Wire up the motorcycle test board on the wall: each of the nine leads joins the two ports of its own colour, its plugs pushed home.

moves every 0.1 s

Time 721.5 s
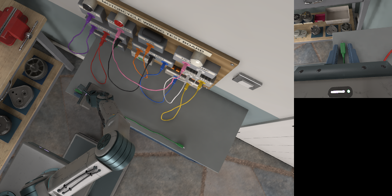C581 R420831314434567535547500588023e478720247

hold
R501499500500500500477
hold
hold
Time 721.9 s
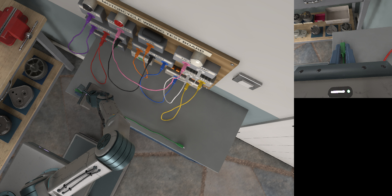C581 R420831314434567535547500588011e478720247

hold
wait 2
R500492500
R500483500500501500500
R500471501500507500500
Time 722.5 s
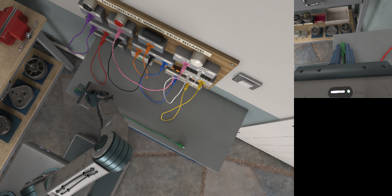C581 R420828314434567535547500588011e476717246

R500462501500513500500
R501460501500517500500e495472464
R504464500500519500500
R515477496500520500500
